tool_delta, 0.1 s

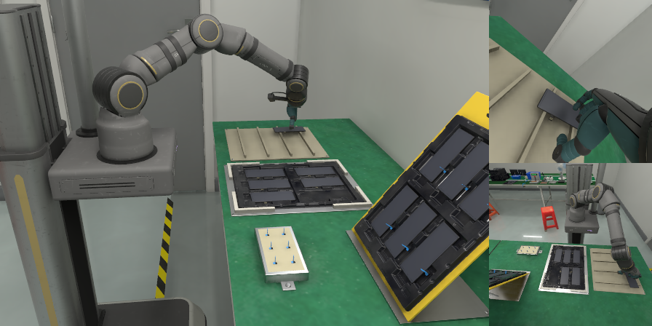R 163 464 1306, 0 100 0, 15 0 99, 32, tips 13 9 91, 13 70 92, 5 37 62. Base. Camera 497, 0 42 91, 100 -1 0

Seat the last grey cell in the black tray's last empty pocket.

R516524509500501471501t500501500i500500500m500500500 B500500500
